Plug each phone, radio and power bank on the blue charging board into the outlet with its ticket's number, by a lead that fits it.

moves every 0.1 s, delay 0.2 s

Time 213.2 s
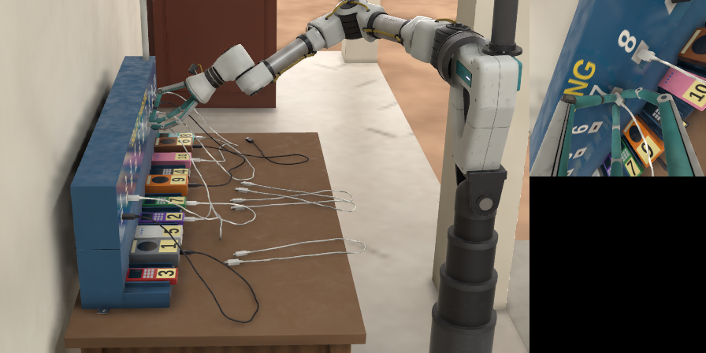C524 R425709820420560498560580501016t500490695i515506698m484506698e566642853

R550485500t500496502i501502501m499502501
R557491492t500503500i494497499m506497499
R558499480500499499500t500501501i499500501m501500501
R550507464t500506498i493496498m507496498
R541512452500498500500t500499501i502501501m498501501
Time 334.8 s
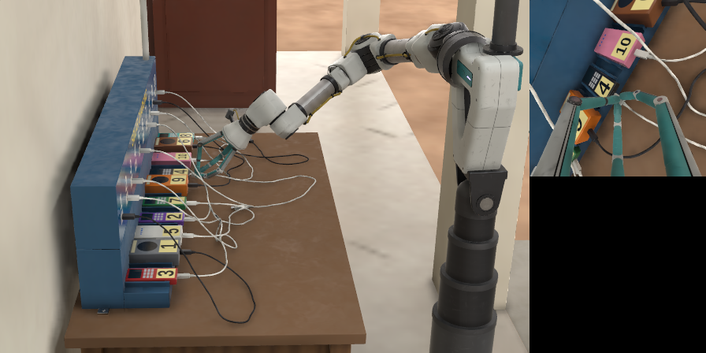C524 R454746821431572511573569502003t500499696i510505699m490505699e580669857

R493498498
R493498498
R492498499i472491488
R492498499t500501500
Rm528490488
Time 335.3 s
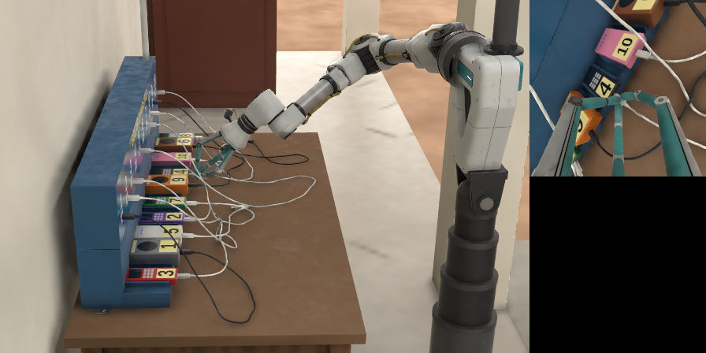C524 R453746821432572511573569502003t500501695i510507699m491507699e579669856

R495498498
R498499499
R499499499i471490488
R499499499
hold
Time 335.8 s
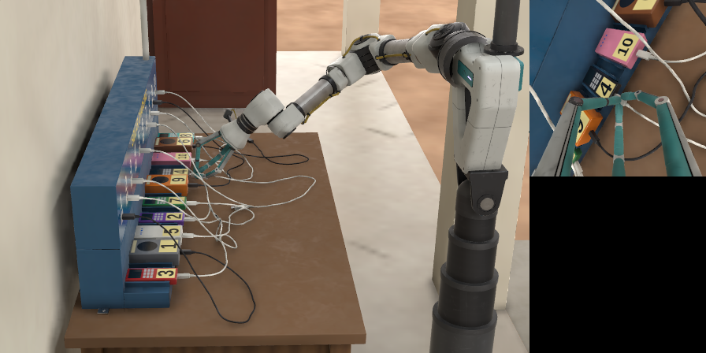C524 R453746821432572511573569502004t500501695i510507699m491508699e578669856

Rt500500501i471491487m528490487
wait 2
Ri470491487
R497498498
R495498498
R493498498
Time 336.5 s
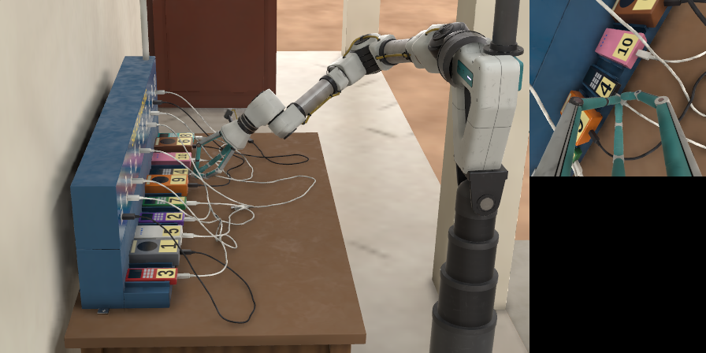C524 R453746821431572511573569502003t500500696i510507699m491508699e579669856

R491498498
R491498498t500499500
hold
hold
R498498498
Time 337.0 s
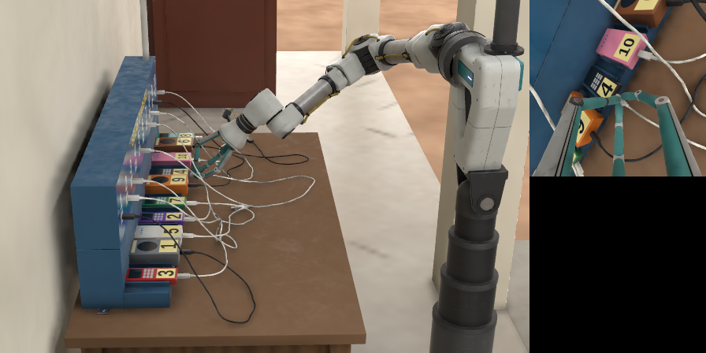C524 R452746820432572511573569502004t500500696i510508699m491508698e578669856

R501499498
R502499498
hold
Ri469492487
hold
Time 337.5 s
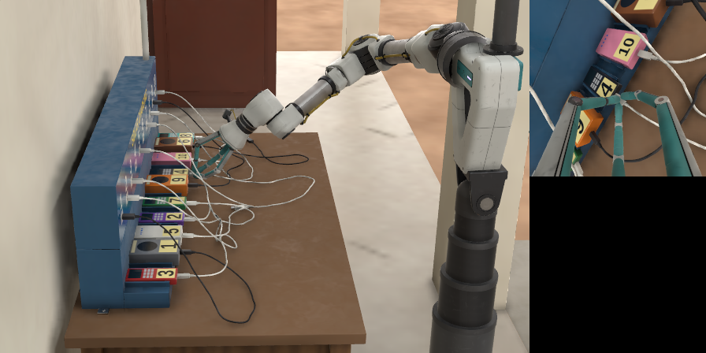C524 R453746820432572511573569502004t500499696i511507699m491507698e578669856

hold
R501498499
Rm527491488
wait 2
R501498499t501501500
Ri469492486
Rt501501500
hold
Rt500501500i479493492m520494493
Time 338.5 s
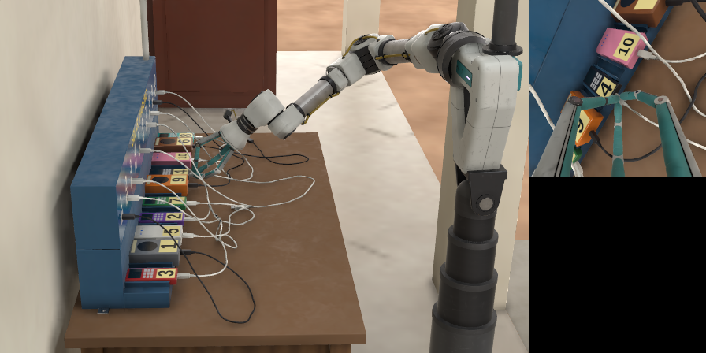C524 R453746820431572511572569502004t500498697i510506699m491506698e579669856

Rt500501500i494498498m506498498
Rt500499500i500501500m499500500
Rt500498500i501501500m499501500
Rt500497500i501501500m499501500
Rt500497500i501501500m499501500
Rt500491501i504503500m495503500
Rt500490502i504503500m495503500
Rt500492502m497501501
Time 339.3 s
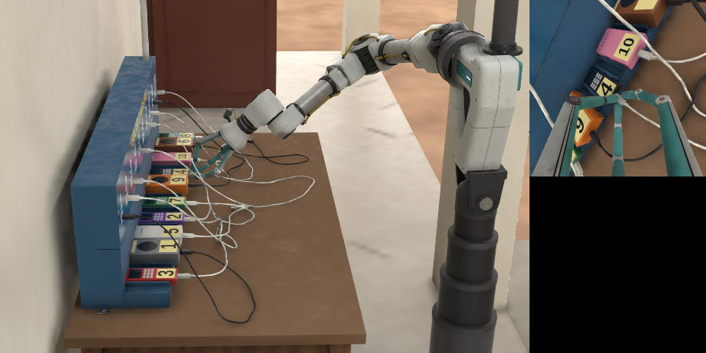C524 R453746820431572511572569502010t500495697i513507699m488507699e579669856

Rt500495501i499500500
R502497499i499499500
R505488498
R510480497500499501500
R524476493499498502500
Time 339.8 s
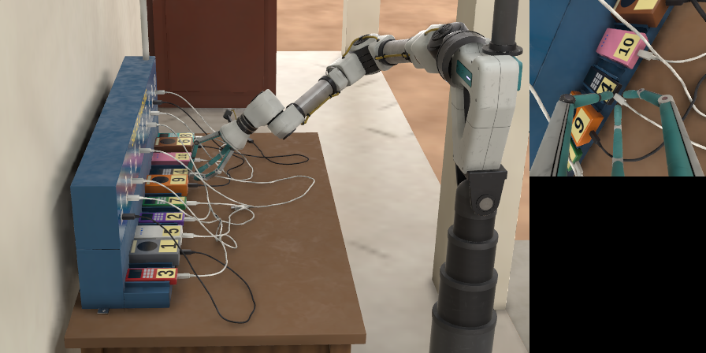C524 R453746820431572511572569502024t500482699i516509699m484509700e579669856

R537480488498495503500t500497500i502501500m498501500
R546488479497492504500
R547495469496489506500
R541502457495487506500
R534507453495487507500
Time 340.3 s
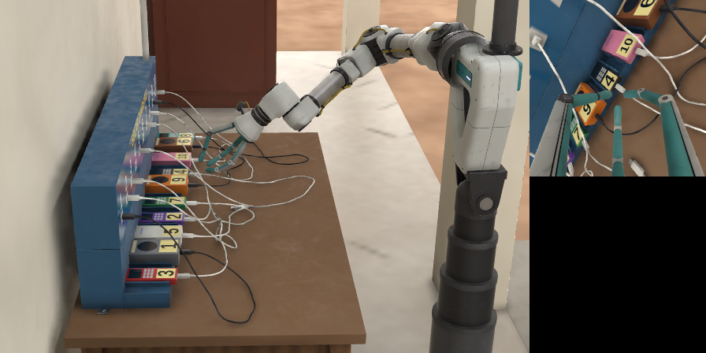C524 R464738816428569506570572505027t500480699i517510699m483510700e588663862

R527514456495488506500
R524521465496489505500
R520522475496492504500
R515519484
R509511491499498501500
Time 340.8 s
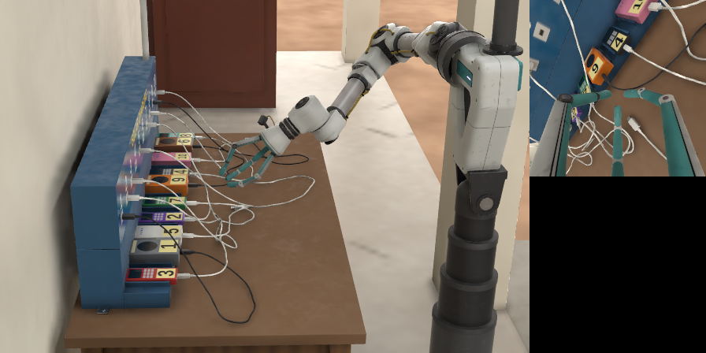C524 R478742797423562489561578511028t500479699i518510699m482510700e594664864

hold
R501500498500499500500
hold
hold
R506502495501501498500
